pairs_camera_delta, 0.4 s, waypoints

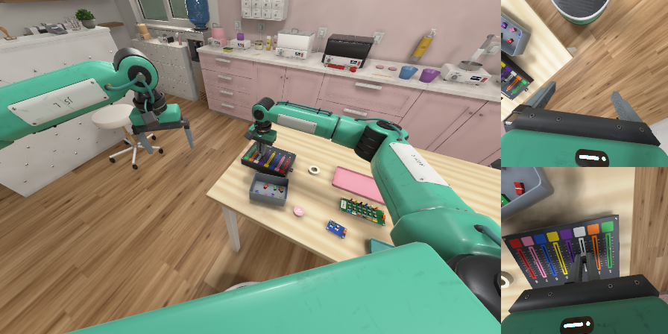R 49 -70 767, 0 68 74, -88 -35 32, 10. L -240 -62 505, 0 68 74, -98 15 -14, 110. Camera 1374, 0 -67 -74

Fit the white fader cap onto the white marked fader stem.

R: position x=+0 y=+9 z=+9 rotation rx=-0.1 ry=+0.0 rz=+0.0 grip=-10 | L: position x=+0 y=+0 z=+1
